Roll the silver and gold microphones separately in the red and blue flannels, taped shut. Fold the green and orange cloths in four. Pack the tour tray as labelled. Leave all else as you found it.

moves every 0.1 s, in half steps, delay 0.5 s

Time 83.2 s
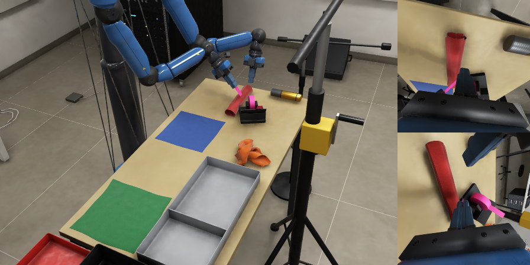C537 R535768691556577469567436463002e431736674 L556771705482593468587500452000e491733745

hold
hold
R498502501
R496504502
R496504502
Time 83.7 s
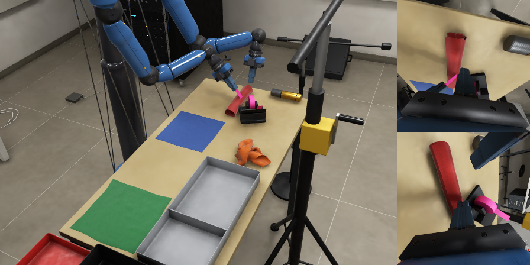C537 R536773693556577469567436464002e432735675 L556771705482593468587500452000e491733745

R495506503501500502500
R493508504
R491508504501500502500
R491508504502500504500
R491510504
R493512504502500504500
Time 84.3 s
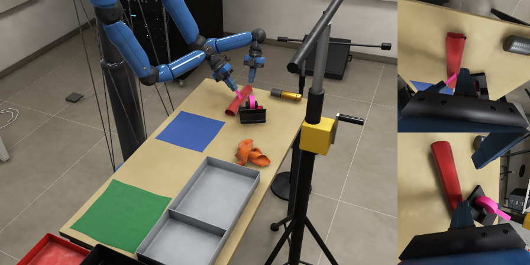C537 R536774693556577469567436463002e432735675 L556771705482593468587500452000e491733745

R493512504504500503500
R495510503504502503500
R495510503502502504500
R496508502
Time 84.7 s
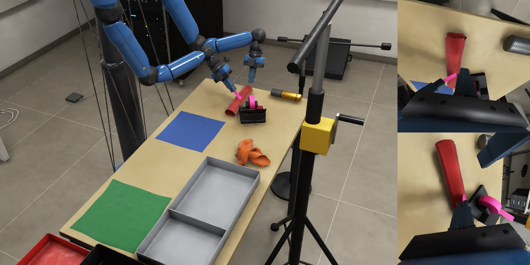C537 R534776694555578470569438463002e431736675 L556771705482593468587500452000e491733745

R496508502501500502500
hold
hold
hold
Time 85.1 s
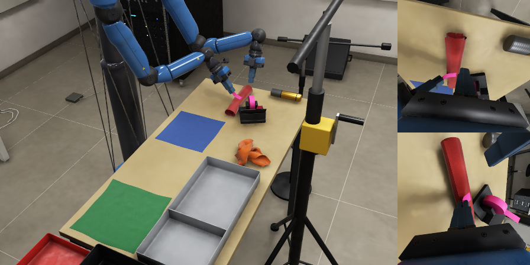C537 R532778695553580471570440462002e431736675 L556771705482593468587500452000e491733745

R498504501
R498508501501500502500
R498510501
R498512501501500502500
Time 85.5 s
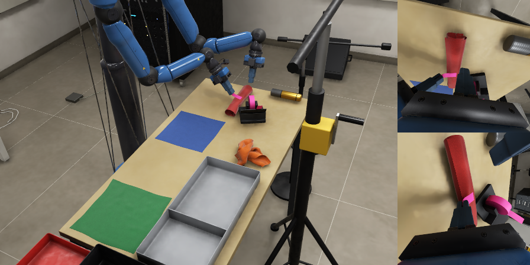C537 R532780695552581471571441461002e431736675 L556771705482593468587500452000e491733745

R500514500
R502514499
R502512499
R501510497
hold
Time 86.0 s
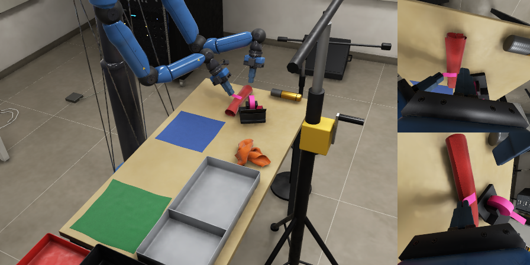C537 R531781695551581472571442461002e431736675 L556771705482593468587500452000e491733745

hold
hold
L485502488496498502500
L471506474493498504500
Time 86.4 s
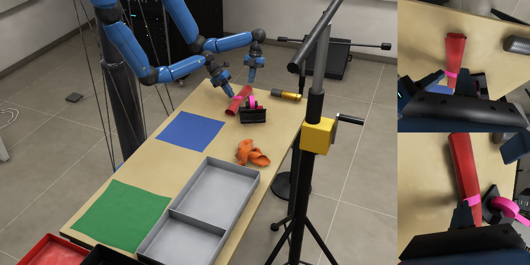C537 R532785695550582472572442461002e431736675 L556771705482593468587500452000e491733745

L462510465489500505500
L460512460489500505500
L458514461489500505500
L459514463491500504500
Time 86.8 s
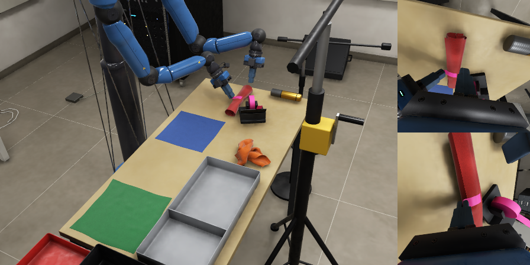C537 R532785695550582472572442461002e431736675 L556771705482593468587500452000e491733745

L464516469493500504500
L471514474495500503500
L479514481
L487516487
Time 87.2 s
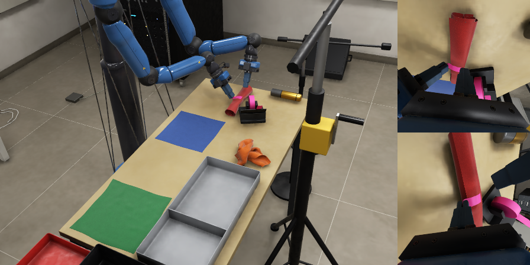C537 R532785695550582472572442461002e431736675 L548774697478589460588500452000e486735745

L489516492
L491514496
L496512497
L497514499
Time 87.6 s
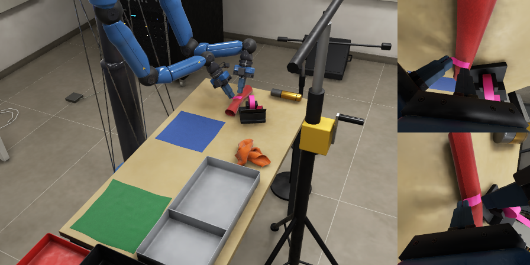C537 R532785695550582472572442461002e431736675 L540778690476587456588500452000e481737745

L497512499
L497510499
hold
L496508502
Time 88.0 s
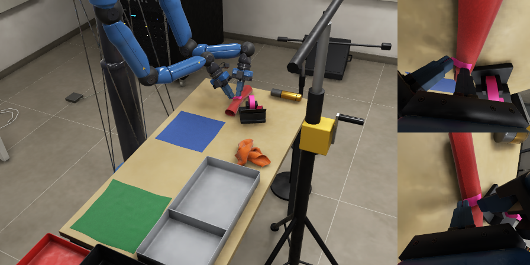C537 R531786695550582472572442461002e431736675 L538781689476587456588500452000e479737745

hold
hold
hold
L502498504
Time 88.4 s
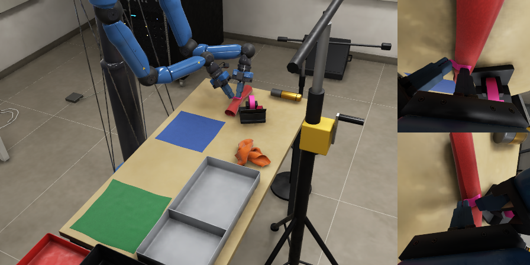C537 R531785695551581472572442461002e431736675 L539782688476587456588501452000e479737745

L505490506500500500510
L516480510499500498507
R500500500501500502510 L522474513499500498509
R500500500501500502508 L530474516
R500500500500500500516 L535478516500500500509
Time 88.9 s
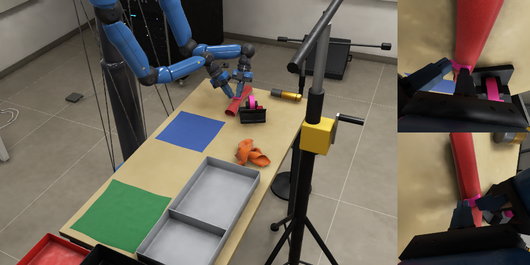C537 R531785695551581472571442461002e431736675 L538782689476587456588500452000e479737745

L537484515
R498500501500500500518 L536488513500498500505
R496498502 L533492512500492500500
R495494503501500502500 L533494512502488499505
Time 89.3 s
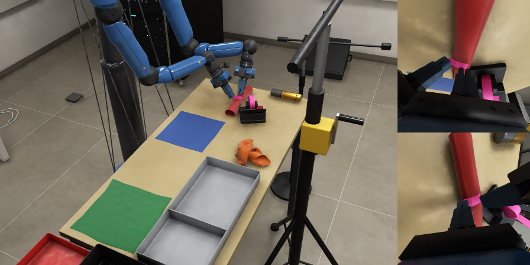C537 R532785695550582472572442461002e431736675 L542778690476587456588500452004e481737745

R493490504503500505500 L534494510504482500500
R493486504504500507511 L536494509506478499505
R496480502506500508500 L535496512506474499500
R500476500507500510508 L535496512504470500504
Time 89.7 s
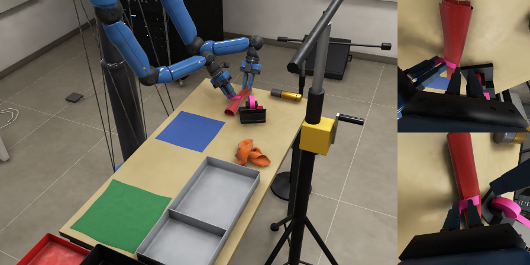C537 R532785695550582472572443461020e431736675 L549775694476587456588500453018e488734744

R500476500505500511500 L536496509505468497500
R500476500505500511500 L536496509505466497505
R500486500504500507500 L535496507506464499500
L535498507506464499505
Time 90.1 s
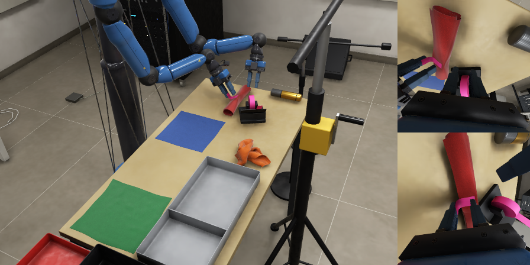C537 R530783696547584474574446460031e431735675 L558773697484588456594501467028e492733744

R500500500 L532498506506464499500
L532498506506464499505
L532498506506468499500
L531500504504470500504
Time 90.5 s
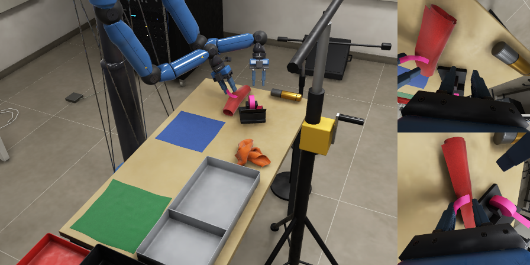C537 R530778696541589478578454458040e434734675 L565773698494590456599501489037e492732745

L530500503502470499500
L530500501502470499500
L530500501503470501500
L531504500503470501504
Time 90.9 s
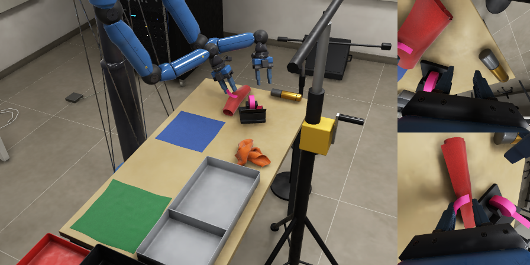C537 R531778696540589478578455457040e435734675 L573772700506592461599501517047e494732744

L533508499502468499500
L533510499502468499500
L530510498503466501500
L530512498503466501503
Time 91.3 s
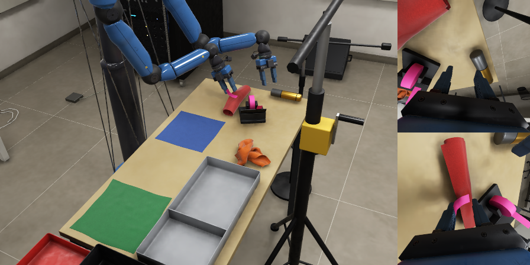C537 R531778696540589478578454457040e435734675 L581772701516593466591500542051e495731743

L530512498500468500500
L528512497500470500500
L523510497501472502500
L520510499501476502504
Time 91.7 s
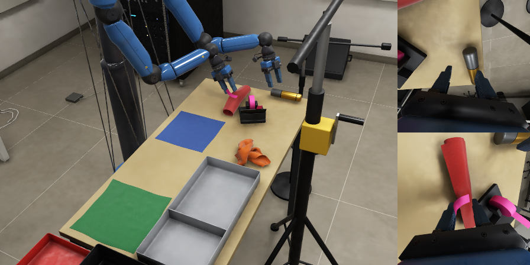C537 R531778696540589478578454457040e435734675 L588774701523593472578500563055e499729741

L517508498500482500500
L513506498502486499500
hold
hold
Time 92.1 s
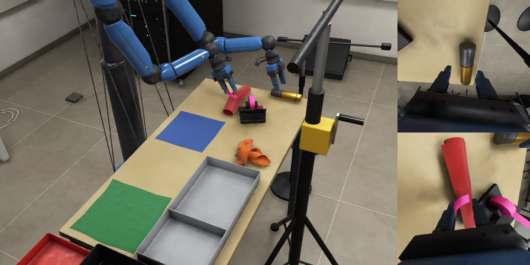C537 R531778696540589478578454457040e435734675 L594777700528594478562500578058e502726739

hold
L500500500
R500500500501500502503
R502500499504500507500
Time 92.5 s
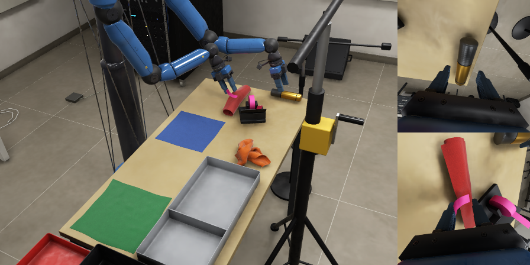C537 R531778696540589478578455457040e435734675 L598779699530594484549499587062e505724737

R504502496507500514506
R506504495510500520500
R509506496513500522505
R511506495515500526500
R511506495514500529503
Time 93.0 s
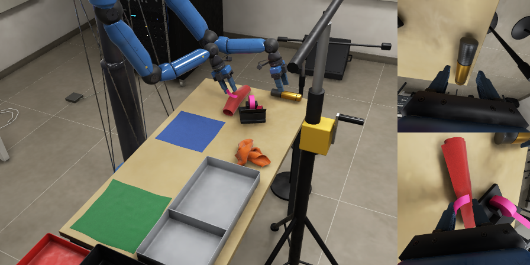C537 R530778696539589478578455457040e435734675 L598779699530594484549499587062e505724737

R513508494513500527500
R513508491514500524500
R515512490515500526500
R516516492513500527505
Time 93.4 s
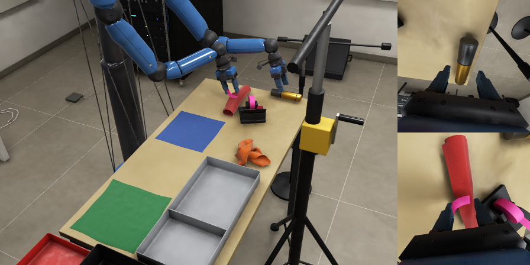C537 R532779695527595486584470455048e442731675 L598779699530594484549499587062e505724737

R514518493512500523500
R511518495511500517500
R504518498508500512500
R499518498504500507500
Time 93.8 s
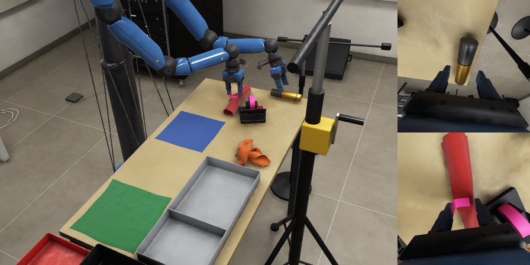C537 R535781693504600498588495452051e454725674 L598779699530594484549499587062e505724737

R498518501503500505500
R498516501
R498512501501500502500
R498510501
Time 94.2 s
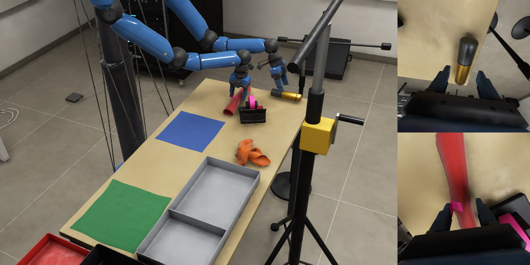C537 R538785692488599507587514453056e467714673 L598779699530594484549499587062e505724737

R500504500
hold
hold
R496500502500500500494
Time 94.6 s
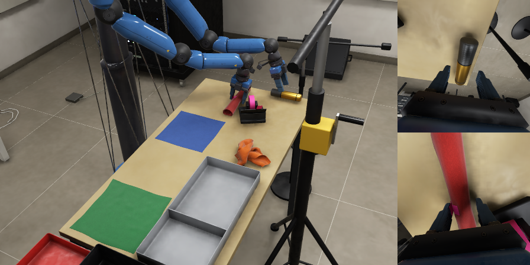C537 R538789692484598509586518453056e471709673 L598779699530594484549499587062e505724737

R495502503
hold
R498500501
hold
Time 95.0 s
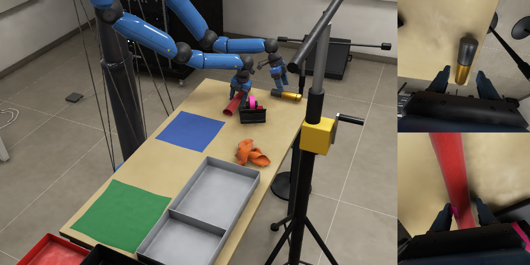C537 R538790692483598509586519453056e472708673 L598779699530594484549499587062e505724737

R500498500500500500494
R500498500
R500500500500500500494
hold
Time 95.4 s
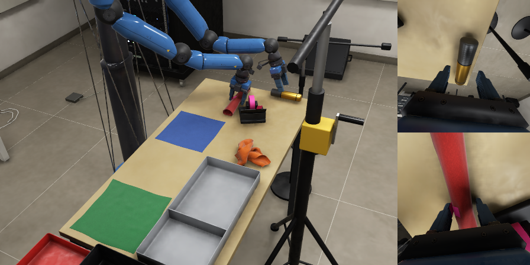C537 R537790692483598509586519453056e472709673 L598779699530594484549499587062e505724737

R500500500500500500494
hold
hold
hold
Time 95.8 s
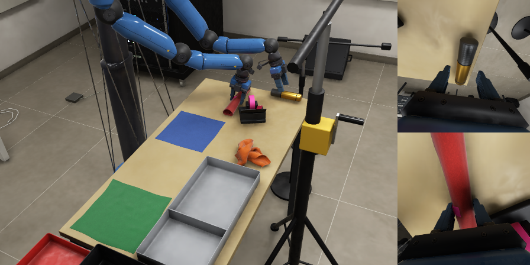C537 R537790692483598509586519453041e472709673 L598779699530594484549499587062e505724737

R498498501
R498494501501500502500
R496492502502500504500
R495492503504500504504
R489494505506500508500
R482494509506500513500
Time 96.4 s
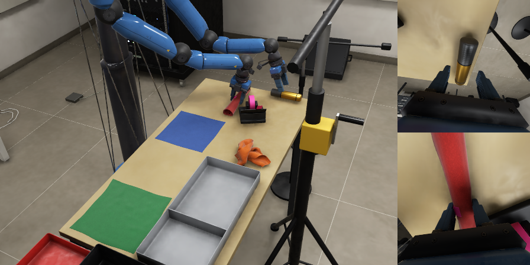C537 R537790692483598509586519453041e472709673 L598779699530594484549499587062e505724737

R474494515509500518500
R469494518511500521500
R467494519512502519500
R464496518510502515500
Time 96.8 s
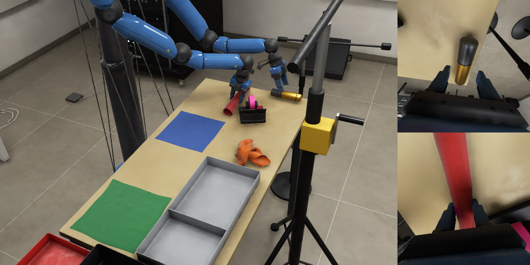C537 R536789693481598510586522454040e472709673 L598779699530594484549499587062e505724737

R462498519507500514500
R462498519506498513500
R468500516505500511500
R475504513504500507500
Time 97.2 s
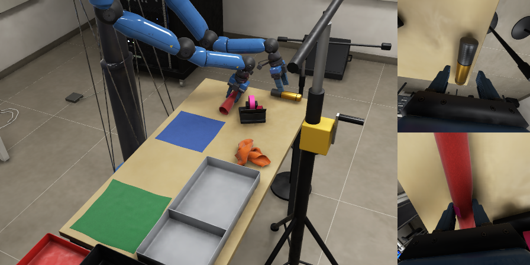C537 R530788696467593518581537456040e476703673 L598779699530594484549499587062e505724737

R487504509
R494504505
hold
hold
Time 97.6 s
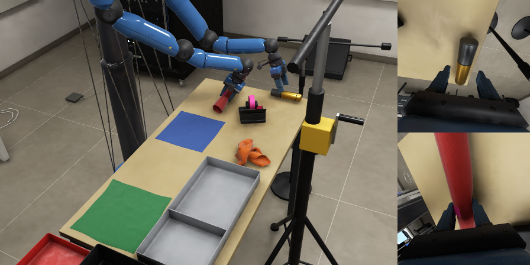C537 R522788700458588523577548458040e475705673 L598779699530594484549499587062e505724737

hold
R499500498500500500510
R500500500500500500504
R500500500
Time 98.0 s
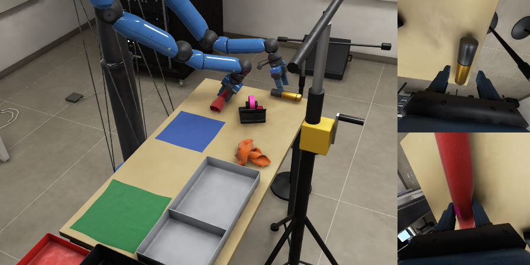C537 R519789702456587524576550458040e473707674 L598779699530594484549499587062e505724737

hold
R504498498499500498505
R507490496497500495500 L500500500
R507484496495500489500
R504476498492500484500
R499474498489500479500
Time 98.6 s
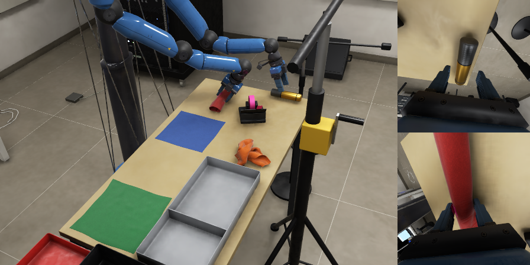C537 R519789702456587524576550459045e473707674 L598779699530594484549499587062e505724737

R497478499486500476500
R493484504485500474495
R487488509486500476500
R480494510486500476494
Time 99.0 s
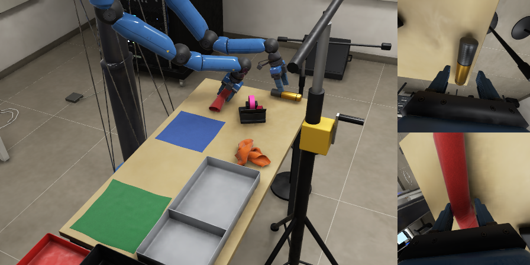C537 R521788701460589522578546458050e469712674 L598779699530594484549499587062e505724737

R479500511487500473500
R475504513487500473494
R475508513484500472500
R478510513485500474494
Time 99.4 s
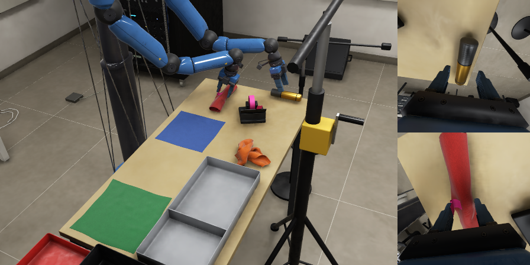C537 R520783701477597513585526454050e457723674 L598779699530594484549499587062e505724737

R481510512489500479500
R487506506493500486494
R495504503
hold
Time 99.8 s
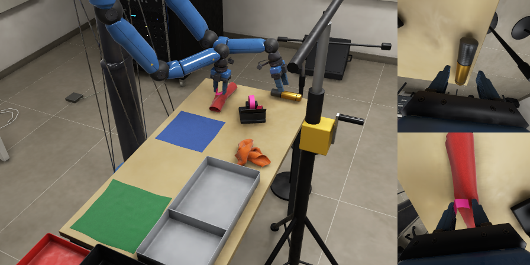C537 R516782704494600503588507452038e443731675 L598779699530594484549499587062e505724737

R500500500500500500500
hold
R500502500
R502508499
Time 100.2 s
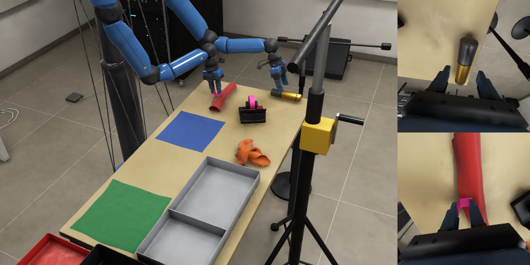C537 R512784706513599493587485453026e433735675 L598779699530594484549499587062e505724737

R504510498
R504508498
R505504497
R508502494499500498500
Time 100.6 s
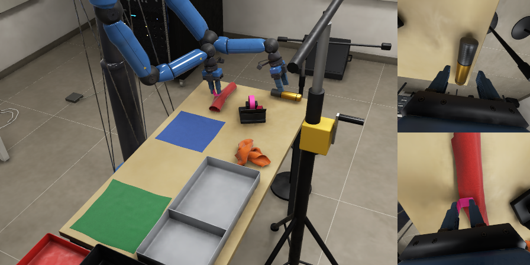C537 R512784706514599492587484453026e432735675 L598779699530594484549499587062e505724737

R512500492
R512500492498500496500
R513498494
R513498494498500496500
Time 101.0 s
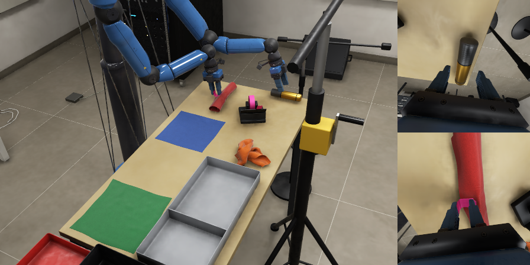C537 R512786706514599492587484453026e433735675 L598779699530594484549499587062e505724737

R512500492
R510500493497500499500
R510500493497500499500
R510500493
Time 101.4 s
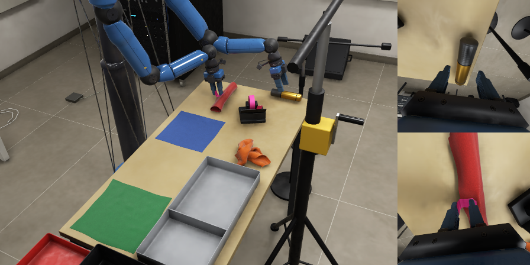C537 R514786705516598492586482453026e433735675 L598779699530594484549499587062e505724737

R511500495
R511500495
R510500493
R512500492
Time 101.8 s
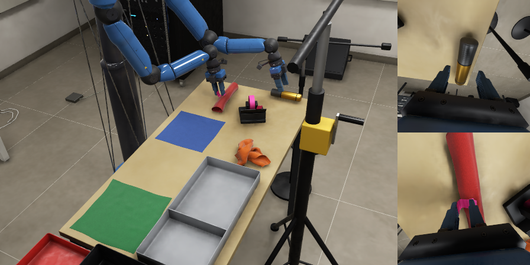C537 R517785703518598491586480453026e434734675 L598779699530594484549499587062e505724737

R513500494
R511502495
R511502495
R510504493
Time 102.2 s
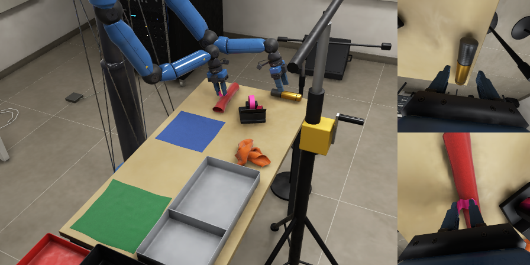C537 R519785702518598490586479453026e436734675 L598779699530594484549499587062e505724737

R506504495
R504502498
hold
hold
